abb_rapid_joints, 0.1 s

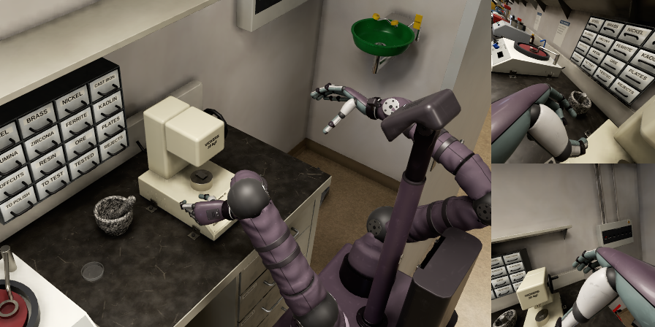R joints 21 -56 14 131 27 27 15, 366 -264 478, 67 49 -55, 72 -60 34, 114, tips 15 -24 137, 21 109 141, 4 109 141, -13 110 136, -28 111 118. L joints -16 32 19 121 62 -70 22, 615 43 185, 83 -33 -45, -38 -92 -1, 25, tips 15 -13 140, 15 -71 140, 6 -35 80, -9 -32 70, -22 -32 62. Torso joints 523. Camera -301 1006 1445, 46 -62 -64, -79 -62 3
T_ROB_R: MoveAbsJ [20.6,-55.6,13.7,131.4,27.0,27.5,15.3], vmax, fine, tool0;
T_ROB_R: g_MoveTo 114.2;
T_ROB_R: Set_thumb [15.1,-24.4,137.4];
T_ROB_R: Set_index [21.1,109.2,140.6];
T_ROB_R: Set_middle [3.9,109.5,140.5];
T_ROB_R: Set_ring [-12.6,110.0,135.9];
T_ROB_R: Set_little [-28.1,111.1,118.2];
T_ROB_L: MoveAbsJ [-15.6,31.6,19.0,120.5,62.3,-69.8,21.8], vmax, fine, tool0;
T_ROB_L: g_MoveTo 24.6;
T_ROB_L: Set_thumb [15.2,-13.4,139.5];
T_ROB_L: Set_index [14.9,-71.0,140.4];
T_ROB_L: Set_middle [6.3,-35.0,79.9];
T_ROB_L: Set_ring [-8.9,-32.3,69.8];
T_ROB_L: Set_little [-22.2,-31.7,62.5];
Set_torso [522.9];

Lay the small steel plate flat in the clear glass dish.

T_ROB_R: MoveAbsJ [20.4,-55.5,13.6,131.3,27.1,27.5,15.2], vmax, fine, tool0;
T_ROB_L: MoveAbsJ [-23.1,44.9,19.8,105.6,68.6,-81.8,22.2], vmax, fine, tool0;
T_ROB_L: Set_thumb [15.3,-12.8,139.6];
T_ROB_L: Set_index [14.9,-71.1,140.4];
T_ROB_L: Set_middle [6.1,-35.1,80.1];
T_ROB_L: Set_ring [-8.9,-31.9,69.9];
T_ROB_L: Set_little [-22.2,-31.2,62.6];
